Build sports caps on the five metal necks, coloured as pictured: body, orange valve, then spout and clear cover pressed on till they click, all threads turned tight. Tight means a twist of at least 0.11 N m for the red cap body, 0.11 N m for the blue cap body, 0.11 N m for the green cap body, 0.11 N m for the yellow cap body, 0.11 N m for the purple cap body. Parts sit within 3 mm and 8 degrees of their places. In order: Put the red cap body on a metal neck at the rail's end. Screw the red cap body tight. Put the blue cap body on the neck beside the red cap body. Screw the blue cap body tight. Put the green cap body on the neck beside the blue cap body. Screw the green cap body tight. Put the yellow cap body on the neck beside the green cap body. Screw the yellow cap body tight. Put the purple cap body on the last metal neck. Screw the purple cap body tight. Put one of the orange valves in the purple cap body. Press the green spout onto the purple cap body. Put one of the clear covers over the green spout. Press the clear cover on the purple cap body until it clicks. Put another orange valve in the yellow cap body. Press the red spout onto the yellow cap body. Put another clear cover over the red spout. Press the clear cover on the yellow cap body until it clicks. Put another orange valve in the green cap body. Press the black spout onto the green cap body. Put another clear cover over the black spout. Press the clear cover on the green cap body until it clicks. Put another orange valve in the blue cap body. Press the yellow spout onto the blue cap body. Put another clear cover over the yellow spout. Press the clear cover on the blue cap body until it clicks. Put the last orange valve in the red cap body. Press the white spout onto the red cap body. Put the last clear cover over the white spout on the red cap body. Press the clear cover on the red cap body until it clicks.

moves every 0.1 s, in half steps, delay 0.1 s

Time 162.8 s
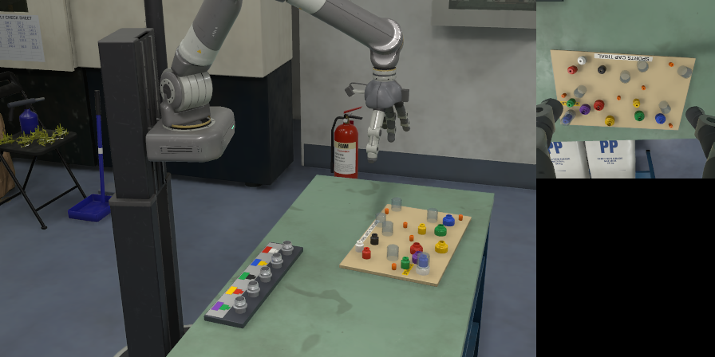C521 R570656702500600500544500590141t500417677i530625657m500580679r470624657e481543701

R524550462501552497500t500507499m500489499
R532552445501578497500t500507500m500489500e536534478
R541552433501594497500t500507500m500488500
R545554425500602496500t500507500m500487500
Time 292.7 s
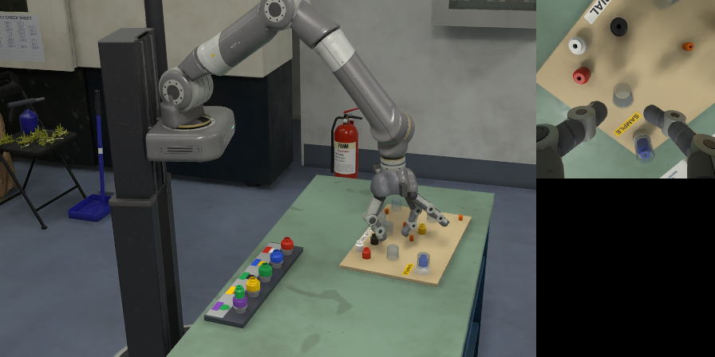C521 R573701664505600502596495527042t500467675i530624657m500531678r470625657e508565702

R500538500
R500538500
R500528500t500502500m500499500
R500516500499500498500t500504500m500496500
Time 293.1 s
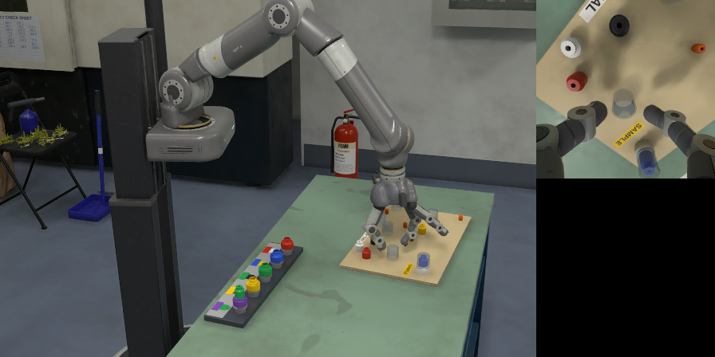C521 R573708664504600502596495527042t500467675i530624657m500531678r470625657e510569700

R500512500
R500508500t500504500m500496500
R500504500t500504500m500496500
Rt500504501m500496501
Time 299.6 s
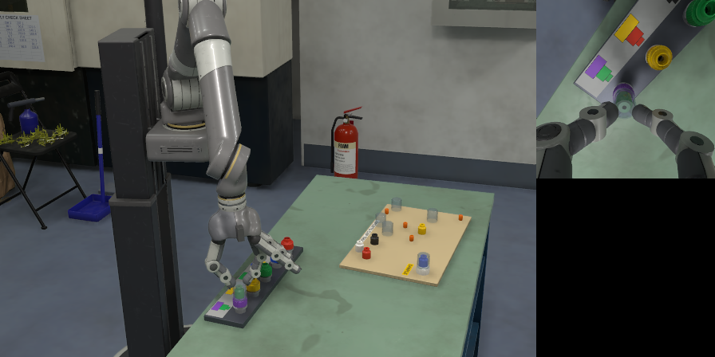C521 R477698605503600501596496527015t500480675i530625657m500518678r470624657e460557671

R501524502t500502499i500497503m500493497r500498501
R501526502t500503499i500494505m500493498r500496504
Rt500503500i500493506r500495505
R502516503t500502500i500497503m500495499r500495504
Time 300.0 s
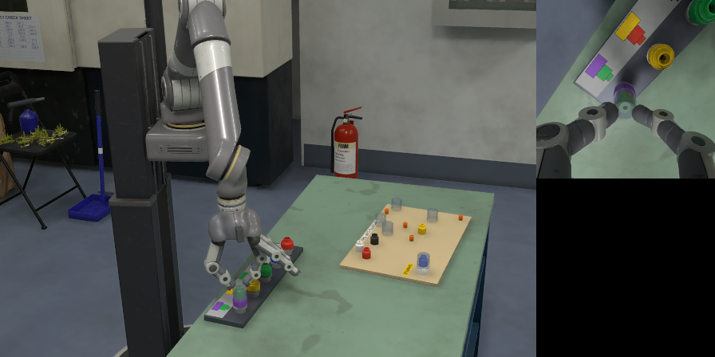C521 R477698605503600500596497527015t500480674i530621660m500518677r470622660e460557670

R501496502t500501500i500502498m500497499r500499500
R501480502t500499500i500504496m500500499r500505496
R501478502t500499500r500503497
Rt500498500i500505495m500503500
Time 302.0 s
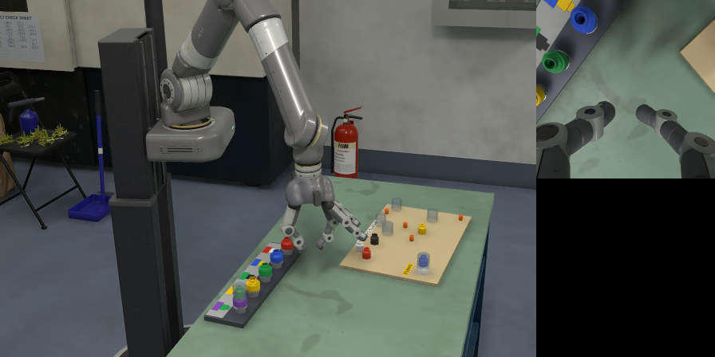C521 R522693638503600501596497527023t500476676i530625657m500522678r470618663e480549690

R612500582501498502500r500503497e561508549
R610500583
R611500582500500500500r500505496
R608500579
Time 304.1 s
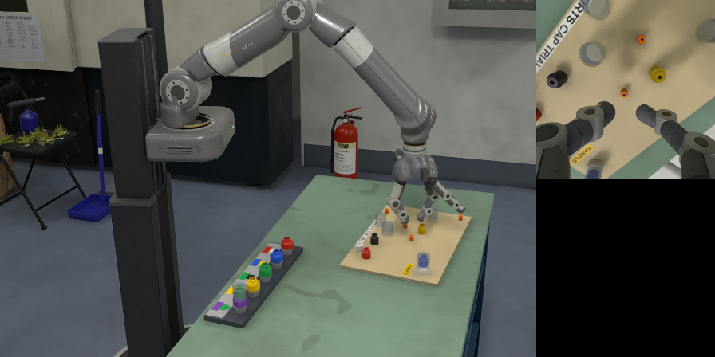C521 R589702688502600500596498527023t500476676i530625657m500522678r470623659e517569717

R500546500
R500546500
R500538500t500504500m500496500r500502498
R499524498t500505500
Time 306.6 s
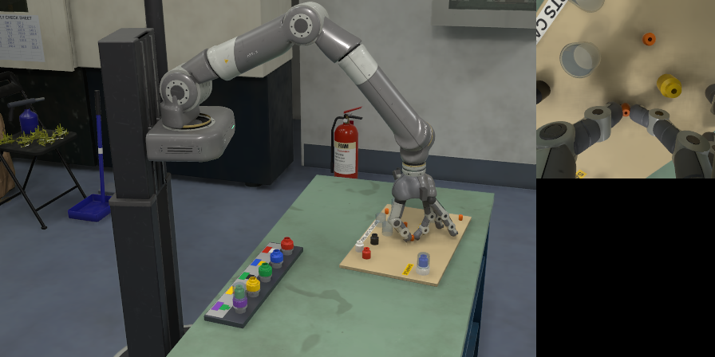C521 R589714688502600500596498527006t500484675i530596676m500514678r470604672e521577715

hold
hold
R500488500
R497472499
R486448492
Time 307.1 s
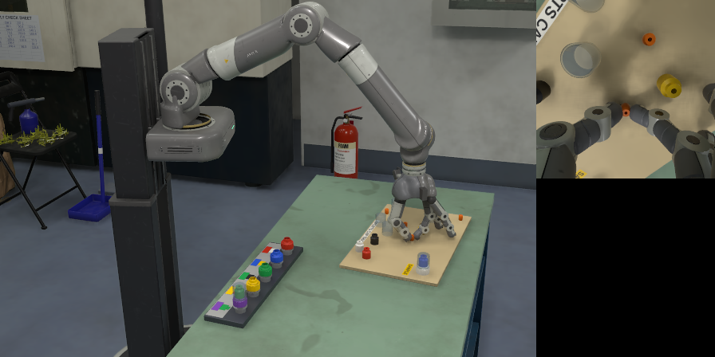C521 R589713688502600500596498527006t500484675i530594677m500514678r470600675e521576715

R467430481
R438426461
R411436444
R395458433
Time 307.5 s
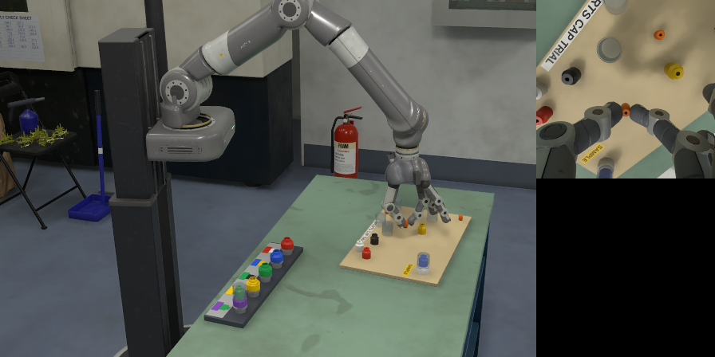C521 R582700684503600500596498527006t500484675i530594677m500514678r470600675e513565714

R388480428
R385496428
R384500426
R384500426
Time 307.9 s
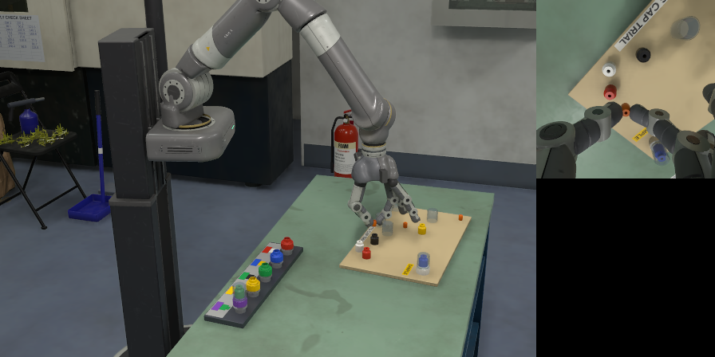C521 R558694668503600500596497527006t500484675i530594677m500514678r470600675e499553706

R385500428
R385500428
R385500428e450488465
R385500428e450490465
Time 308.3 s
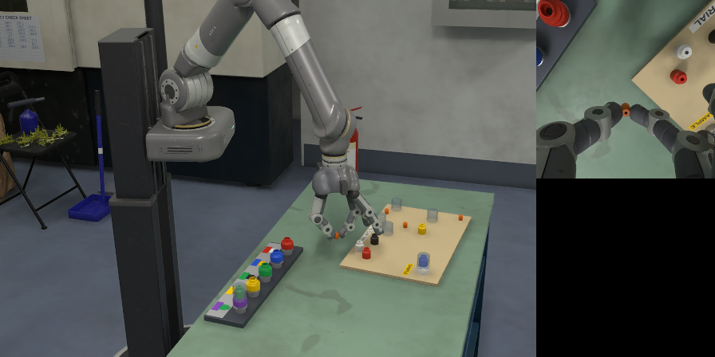C521 R532694652503600500596497527006t500484675i530594677m500514678r470600675e487549697

R383500429e446494463
R384500426e444496462
R385500428e445500461
R392502432e449504463
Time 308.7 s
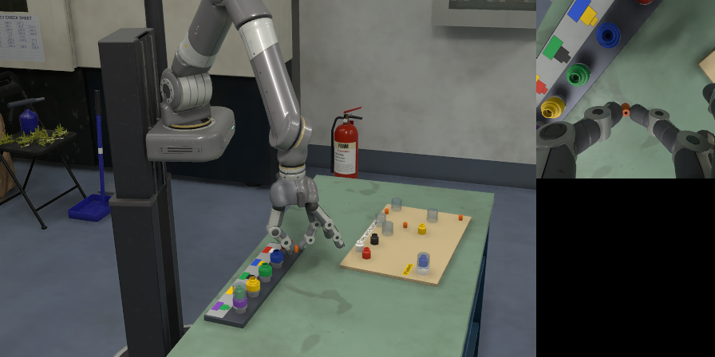C521 R507694636503600500596497527006t500484675i530594677m500514678r470600675e474547689

R404504439e456506466
R432506458e468508475
R458508474e482508483
R481508488e495506491
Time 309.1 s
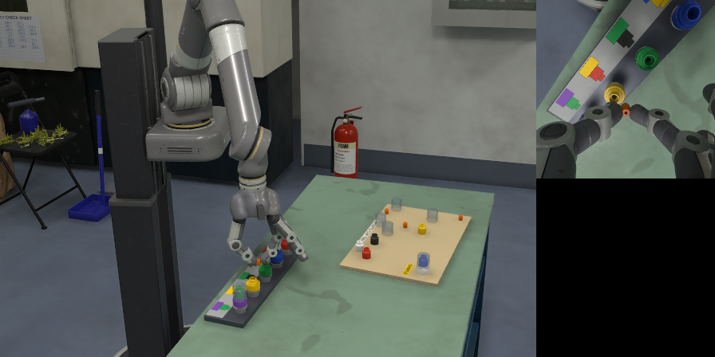C521 R486695623503600501596497527006t500484675i530594677m500514678r470600675e464548681

R495506496e502502496
Re504500500
hold
hold
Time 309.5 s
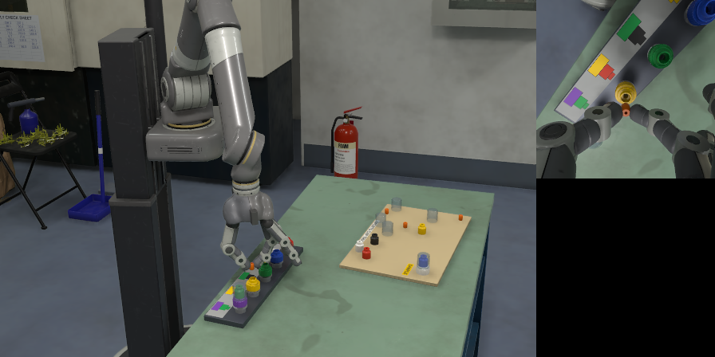C521 R484696622502600500596498527006t500484675i530594677m500514678r470600675e464549680

hold
R500506500501500494500t500510496m500483493
R498514501502500492500t500512495m500480491
R498524501501500494500
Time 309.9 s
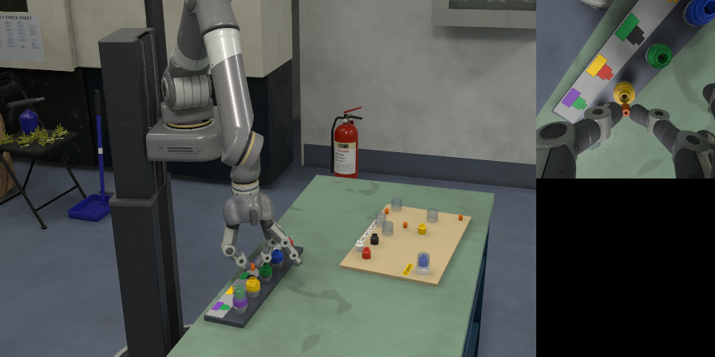C521 R484697622505600501596495527006t500485675i530594677m500514678r470600675e463549679

R500530500501500497500
R501530502
R500522500
R500516500
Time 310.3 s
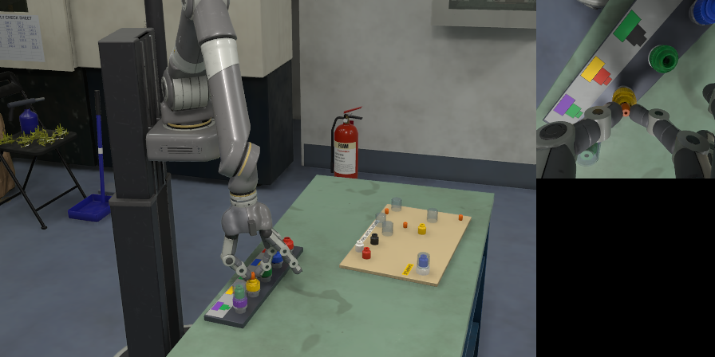C521 R484703622506600502596493527006t500485675i530594677m500514678r470600675e461553675

R500510500
R500508500
hold
hold
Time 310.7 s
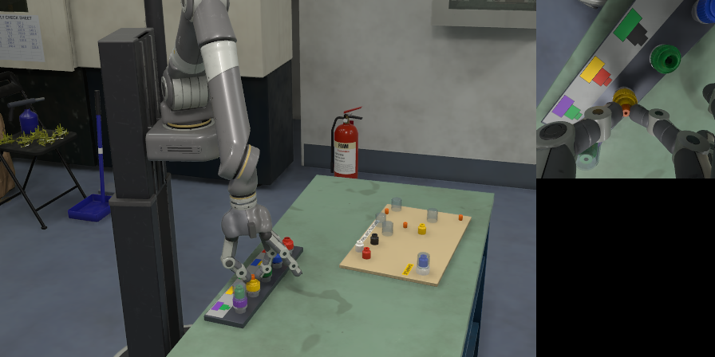C521 R484704622507600501596493527006t500485675i530594677m500514677r470600675e462554674

R501504502t500509497m500485494
R500500500t500503499m500495498
R500500500t500499500m500501500
Rt500498500m500502500
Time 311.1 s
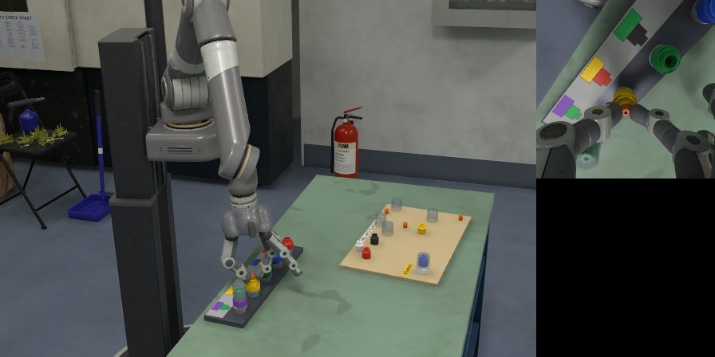C521 R484704622506600501596493527007t500484676i530594677m500514678r470600675e462553674

Rt500497500m500503500
Rt500496500m500504500
Rt500493500i500515492m500506500r500512493
Rt500492500i500517491r500518488
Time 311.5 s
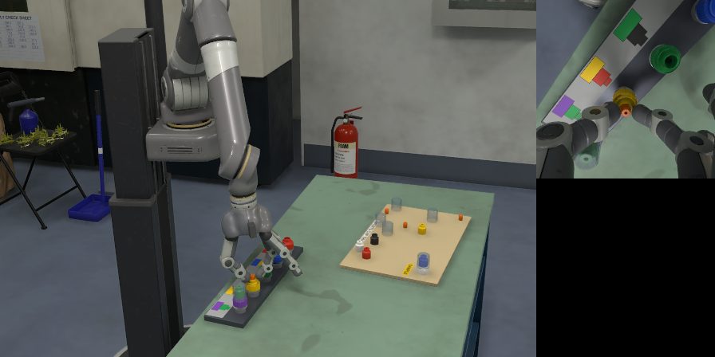C521 R484704622506600501596493527014t500481675i530595676m500518678r470600675e462553674

R500490500t500495500i500517490r500517488
R500480500t500498500i500516489r500513489
R508474505i500513490r500509492
R518476515i500510492r500506495
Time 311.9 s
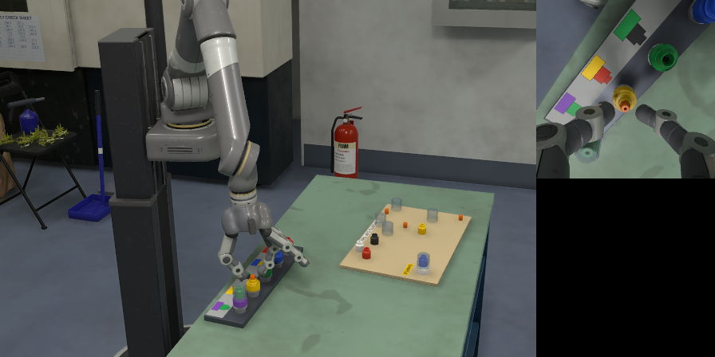C521 R484701622507600501596493527023t500475676i530617663m500522678r470619661e461552675

R543482528r500504497
R568492542t500498500i500504496m500503500
R592498554t500495500i500502498m500506500
R604500562499500503500i500502498
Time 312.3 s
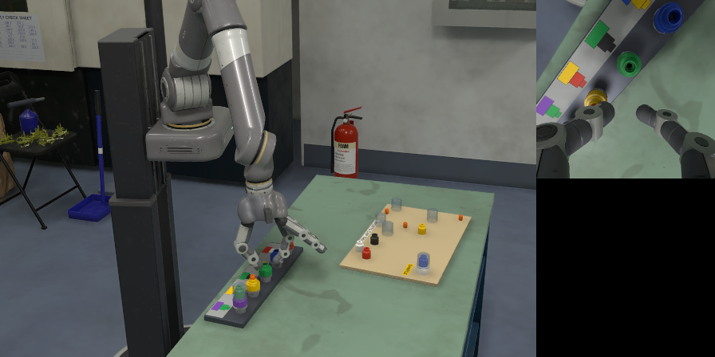C521 R495698629506600501596493527025t500475676i530623659m500523678r470625657e465549680

R609500567
R610500568
R608500568
R608500568i500503497
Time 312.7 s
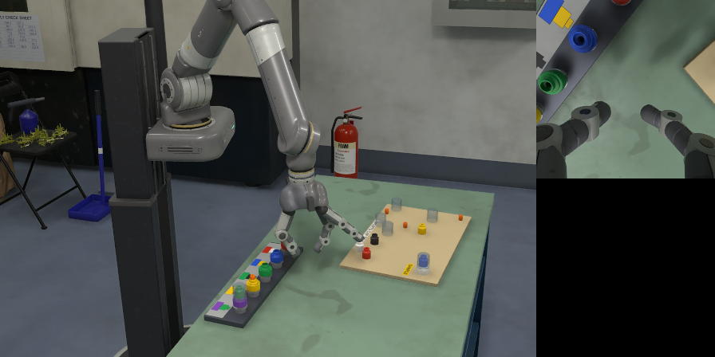C521 R519698644505600501596495527034t500471676i530623659m500528678r470625657e479549689

R610500568501498502500
R609500567
R602502562500500500500e556518545
R590502555
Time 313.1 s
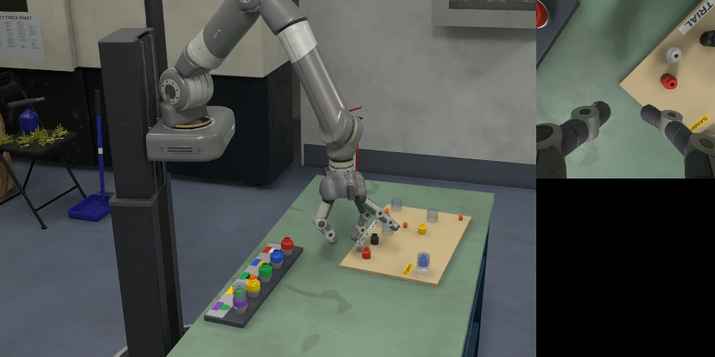C521 R543698658504600501596496527034t500471676i530622659m500528678r470625657e492552698

R567504543500500500500
R542508526
R518508510
R507504503
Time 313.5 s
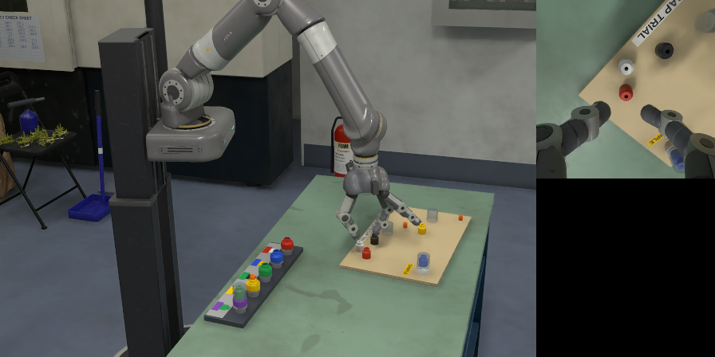C521 R556700666503600501596497527034t500471676i530622659m500528678r470625657e501556704

R500502500
hold
hold
R500500500
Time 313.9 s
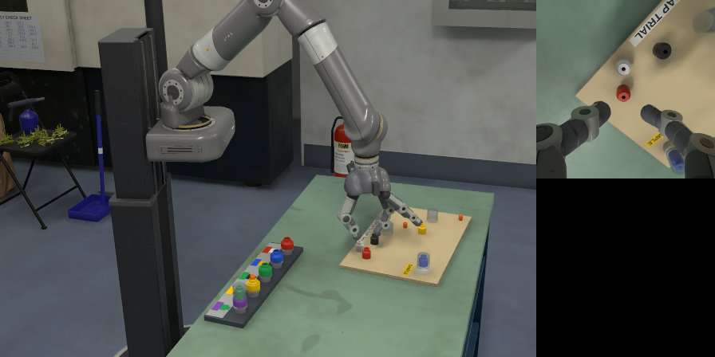C521 R556700666503600501596496527034t500471676i530622659m500528678r470625657e501557704

hold
R500506500
R500514500
R500528500
R500542500
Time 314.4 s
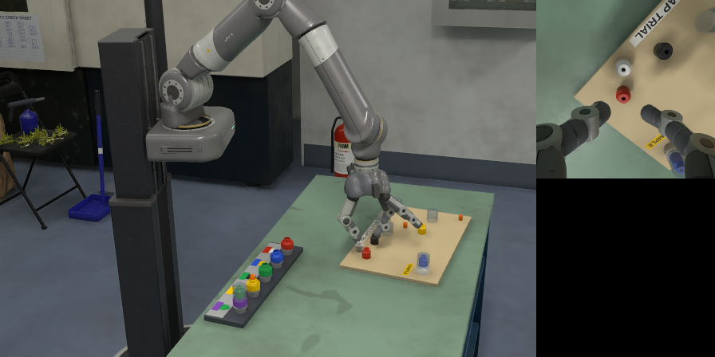C521 R556702666504600501596496527034t500471676i530622659m500528678r470625657e502557704

R500542500
R500534500t500501500i500503498m500499500
R500522500t500504500m500496500
R498514501
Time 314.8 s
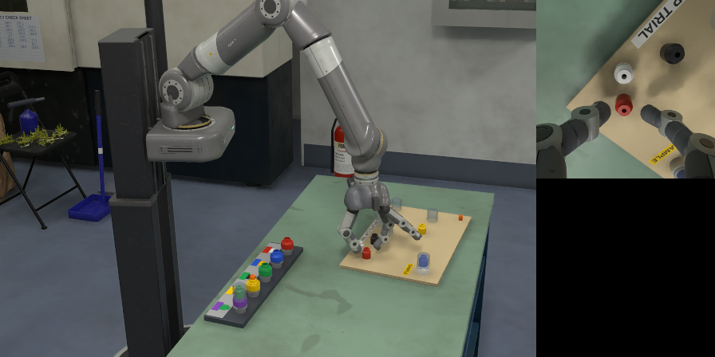C521 R556711666503600501596496527034t500471676i530623658m500527678r470625657e505562701

R500508500t500504500m500496500
R500506500t500504500m500496500
Rt500504500m500496500
Rt500504500m500496500
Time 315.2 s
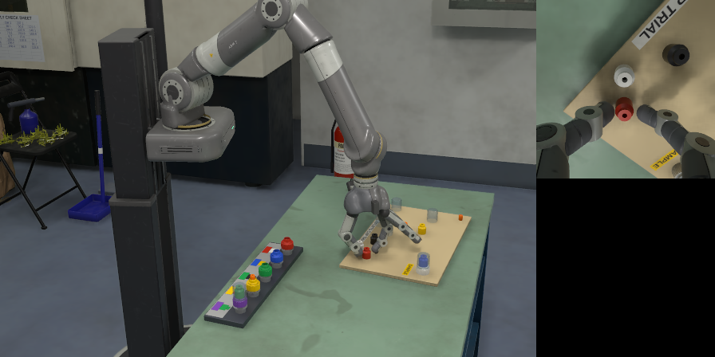C521 R556713666504600501596496527024t500476676i530624657m500522678r470625657e506564700

Rt500504500m500496500
Rt500504500m500496500
Rt500501499m500498499
Rt500504498i500496504m500493497r500496504
Rt500507497i500493506m500488495r500493506
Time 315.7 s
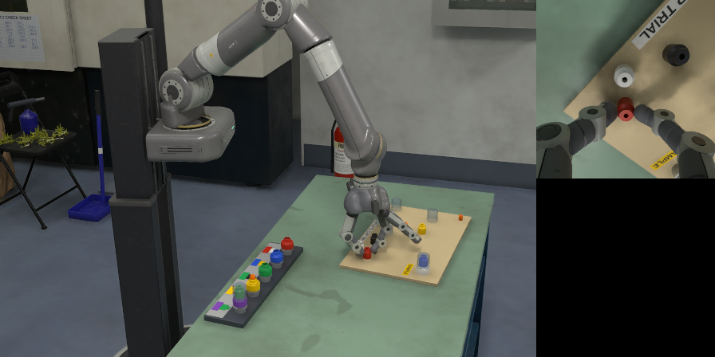C521 R556713666504600501596496527018t500478676i530625657m500520678r470625657e506564700

Ri500493506r500493506
Rt500507498i500492506m500488496r500492506
Ri500492506r500492506
Ri500492506r500492506
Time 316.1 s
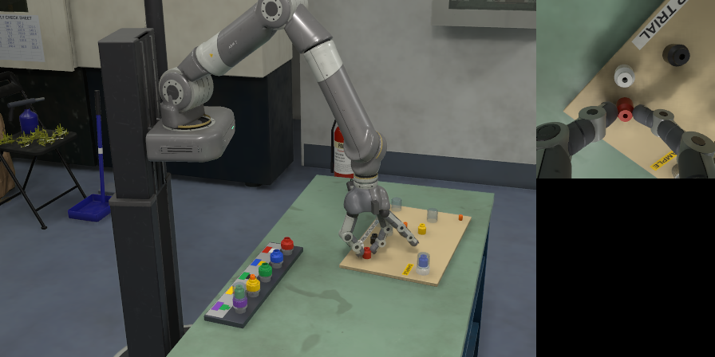C521 R556713666504600501596496527016t500479675i530616664m500518677r470616664e506564700

R500492500t500508497i500492505r500492505
R500480500i500492505r500492505
R492460495i500492505r500493504
R481440488i500492505r500493504
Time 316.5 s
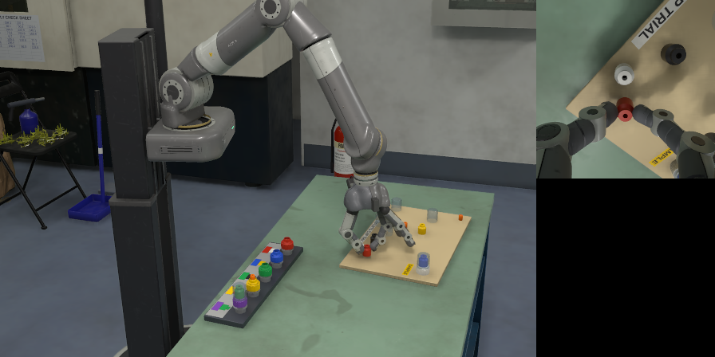C521 R556710666504600501596496527016t500479675i530606671m500518677r470606671e505563701

R455430473
R432430458r500495502
R410446445
R397466436r500496502
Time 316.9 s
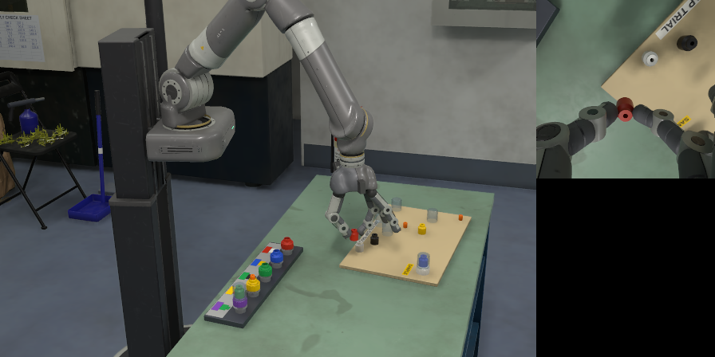C521 R545695659504600501596496527016t500479675i530600675m500518677r470599674e495552702

R391486433r500496502
R391496433
R391500433
R391500433
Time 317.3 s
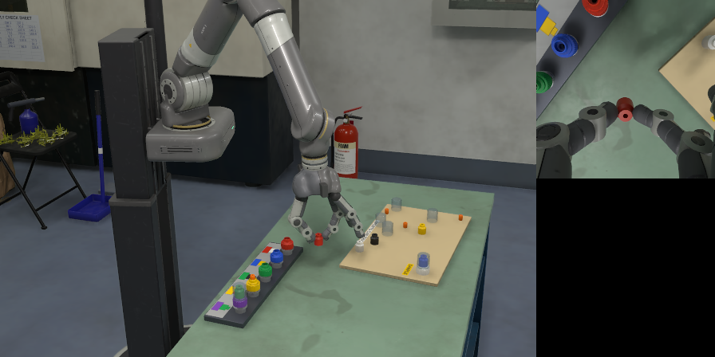C521 R521692645504600501596496527016t500479675i530599675m500518677r470595676e481547695

R391500433
R391500433
R398502438
R411502444499500503500
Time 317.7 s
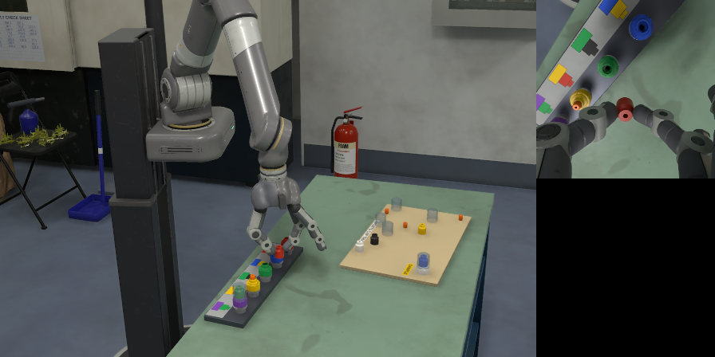C521 R497692630504600501596496527016t500479675i530599675m500518677r470595676e469546687

R435506460
R459508476
R481508488
R492506495
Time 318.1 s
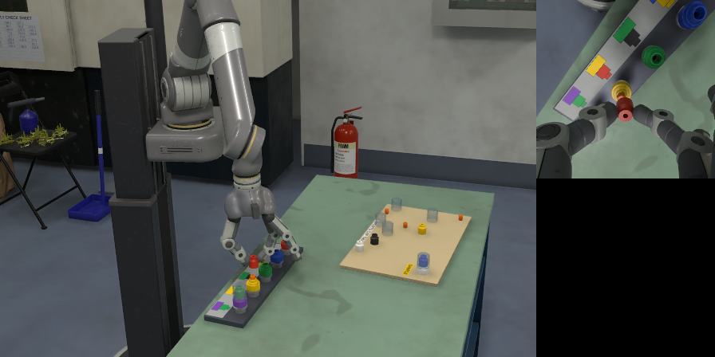C521 R484693622503600501596496527016t500479675i530599675m500518677r470595676e463548682

hold
R501500502
hold
hold
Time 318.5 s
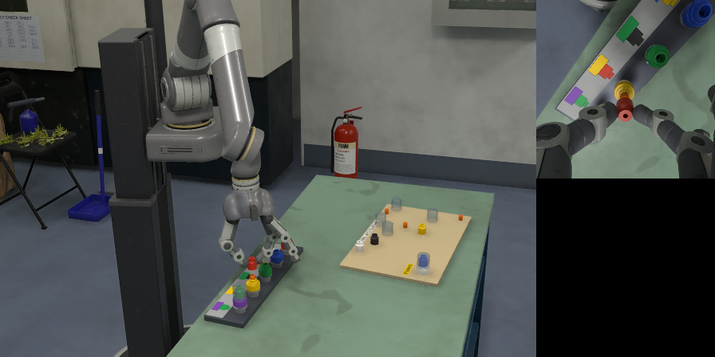C521 R484694622503600501596497527016t500479675i530599675m500518677r470595676e463548681

R500508500
R500516500501500497500t500514495i500502498m500480492r500503498
R500526500t500522491m500469485
R500532500t500523490i500500499m500467483r500502499
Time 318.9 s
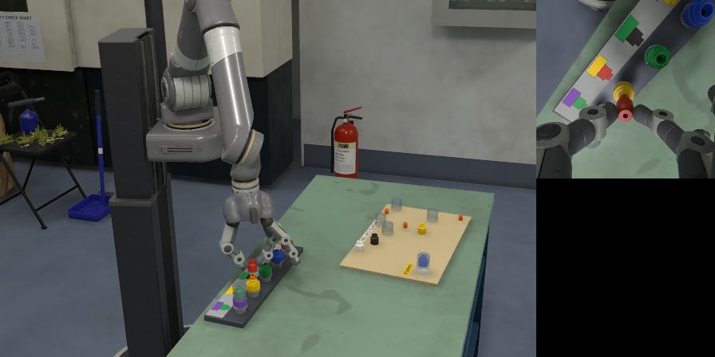C521 R484696622504600501596496527015t500480675i530600674m500518677r470596676e463549680

R500530500t500523490i500496502m500466483r500499500
R500524500i500495502r500498501
R500518500
R500516500r500499501
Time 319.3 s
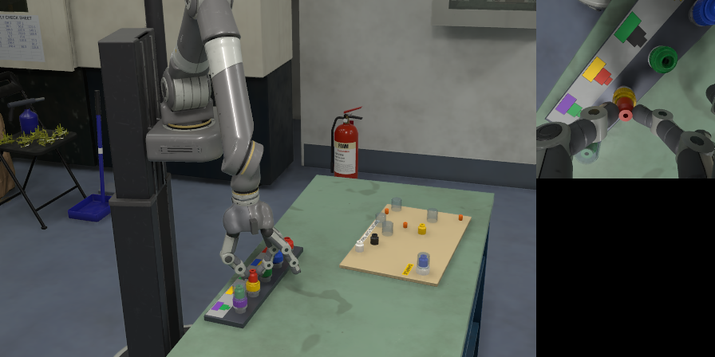C521 R484702622504600502596496527014t500481675i530596675m500517677r470596675e464552676

R500516500
R500518500
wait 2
R501508502t500511496m500482493
R501500502t500500501m500499500
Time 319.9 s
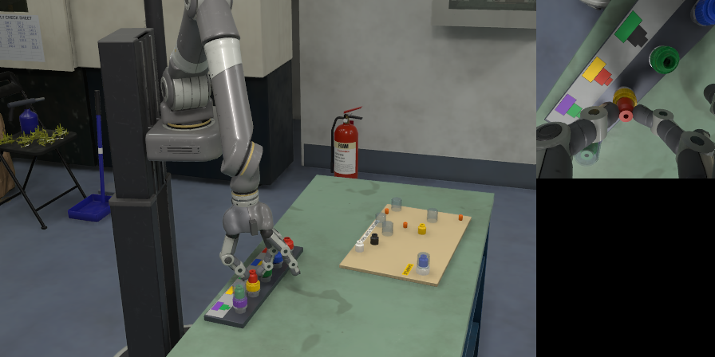C521 R484703622504600501596496527014t500481675i530595676m500518677r470595676e464553676

R500500500t500498500m500501500
Rt500498500m500503500
Rt500497499m500503500
Rt500493500i500508496m500507500r500509496
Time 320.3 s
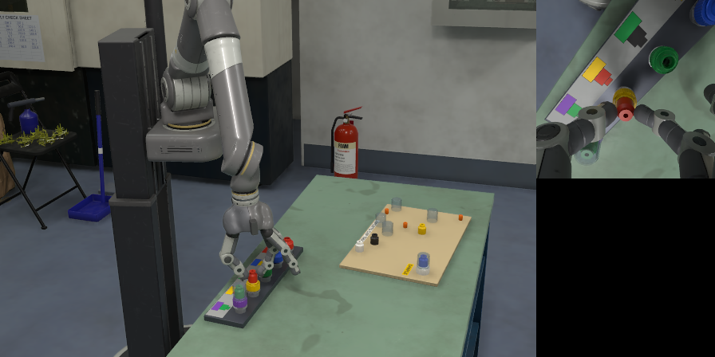C521 R484702622504600501596496527019t500478675i530595676m500520677r470595676e463553676

Rt500492500i500519490m500507500r500517491
Ri500520488m500505501r500518489
R500498500i500518488r500514490e509498504
R500488500t500499501i500512491r500512490e508494509
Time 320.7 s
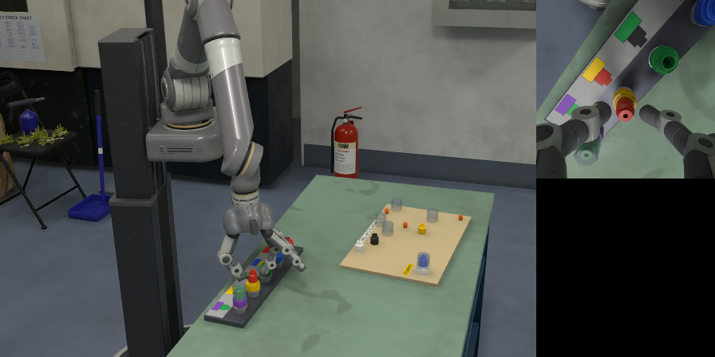C521 R484702622504600501596496527033t500471675i530613666m500527678r470611667e463553676

R504476502i500509493r500511492e501486516
R512462512r500508494e500478526
R525456522500502500500
R550470542500506500500i500501499r500501499
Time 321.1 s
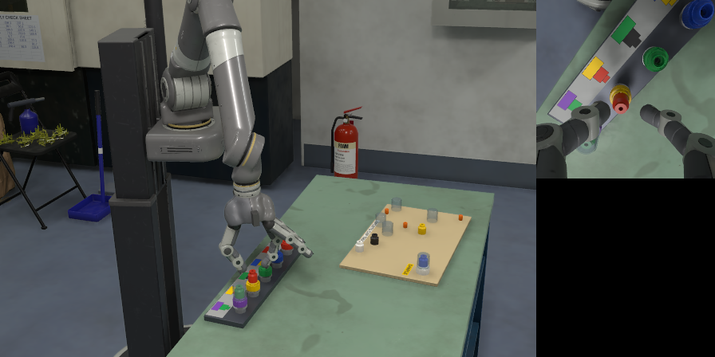C521 R486696624504600501596496527034t500470676i530624658m500527678r470624658e464550680

R574486563501506502500t500497500m500504500
R592496577501506502500t500496500
R599500585500508500500m500504500
R600500586499510498500
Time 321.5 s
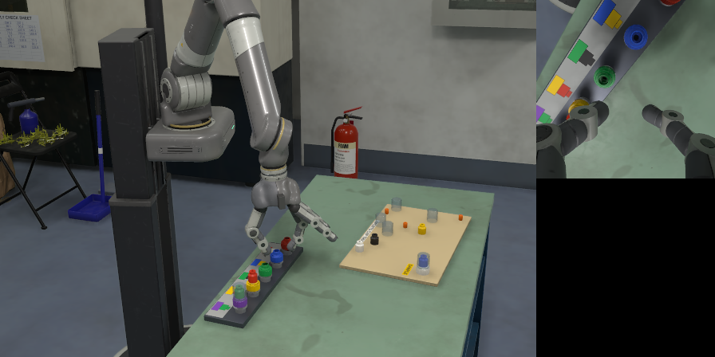C521 R502693638504600501597496522039t500468676i530624657m500530678r470624657e471545689

R600498586502508499500
R600500586502508499500
R602500585500508500500
R600500586499508498500
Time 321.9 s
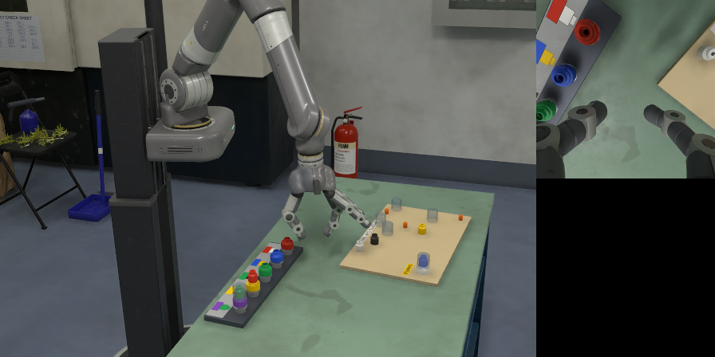C521 R524693657504600501599496515042t500466676i530624657m500532678r470624657e482544700

R601500588501508497500
R600500586502508499500
R602500585502506499500
R600502586499506498500
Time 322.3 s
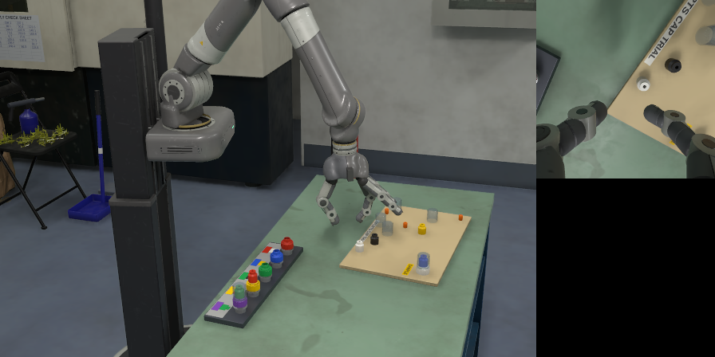C521 R547693676504600501600496509042t500466676i530624657m500532678r470624657e493546711

R599504584499508498500
R592510580501508497500
R583518569501506497500
R558524549502504499500
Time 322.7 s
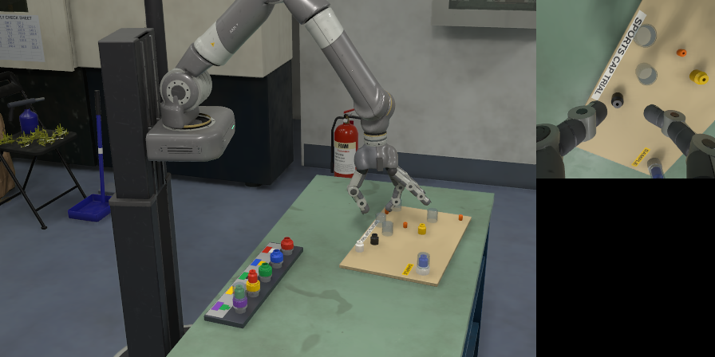C521 R568695694505600500600495503042t500466676i530624657m500532678r470624657e503552722

R534526528
R514520510
R504512502499500498500
hold
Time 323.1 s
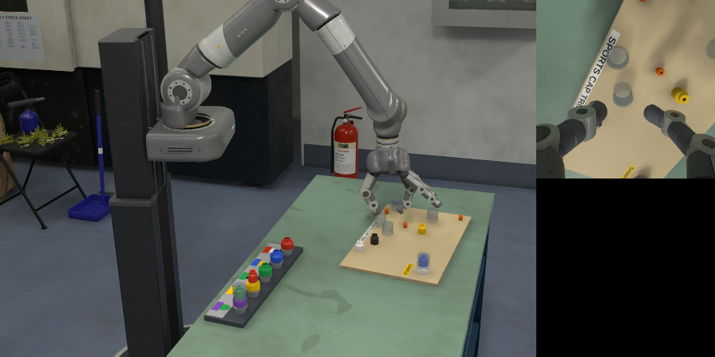C521 R575700699505600500600495501042t500466676i530624657m500532678r470624657e510557725

hold
hold
hold
hold
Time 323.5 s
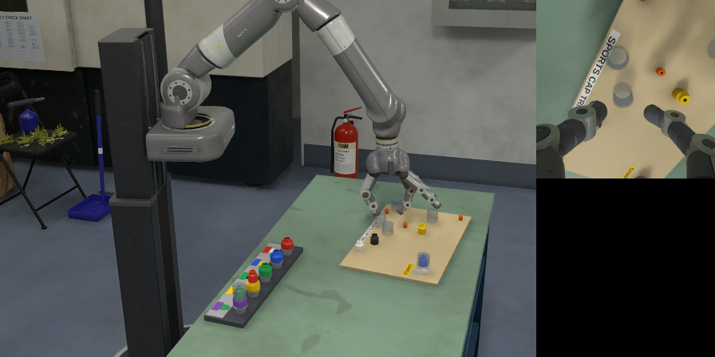C521 R575700699505600500600495501042t500466676i530624657m500532678r470624657e510558725

R500508500
R500518500
R500530500
R500538500
R499536498
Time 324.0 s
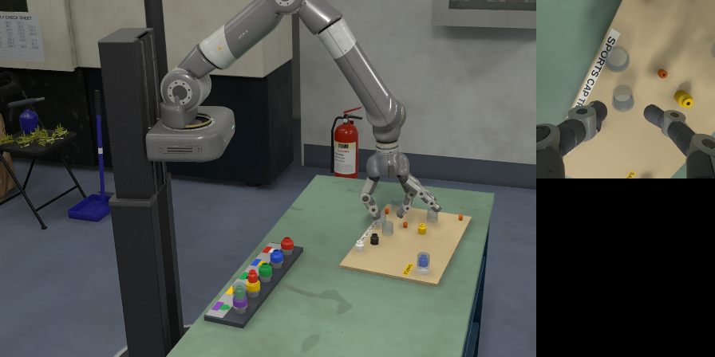C521 R575704700505600500600495501042t500466676i530624657m500532678r470624657e512560725

R499526498t500505500m500495500
R499516498t500503499i500499500m500496499
R500510500t500507498i500495504m500491497r500495505
R500506500t500506500i500501499m500495500r500501500
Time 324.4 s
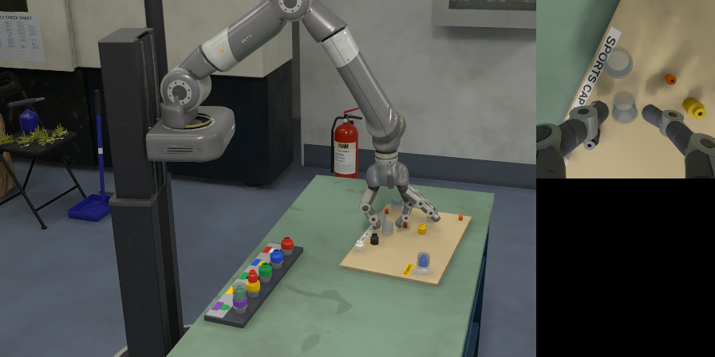C521 R575710699505600500600495501037t500469676i530624658m500529678r470624657e515563724

R500504500
Rt500503501m500498502
Rt500500499i500501500m500498500
Rt500503498i500496504m500493497r500498502
